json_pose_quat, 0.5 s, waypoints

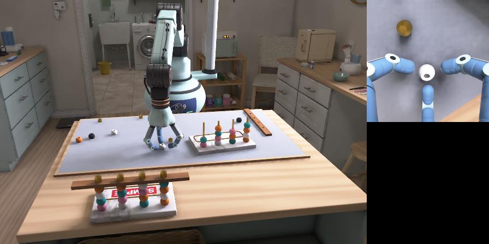R 602 -232 19, 1 0 -100, 100 -6 1, 40, tips 0 -28 133, 24 14 133, -24 14 133. Base. Camera 1562 -448 516, -88 27 -38, 30 95 -1
{"arm": {"position": [0.602, -0.232, 0.019], "rotation": [0.002, 0.728, 0.686, 0.003], "gripper": 0.040, "thumb": [0.000, -0.028, 0.133], "index": [0.024, 0.014, 0.133], "middle": [-0.024, 0.014, 0.133]}, "base": [0.000, 0.000, 0.000]}

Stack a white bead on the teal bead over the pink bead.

{"arm": {"position": [0.602, -0.232, 0.010], "rotation": [0.003, 0.728, 0.686, 0.004], "gripper": 0.038, "thumb": [0.000, -0.025, 0.133], "index": [0.022, 0.013, 0.133], "middle": [-0.022, 0.012, 0.133]}}
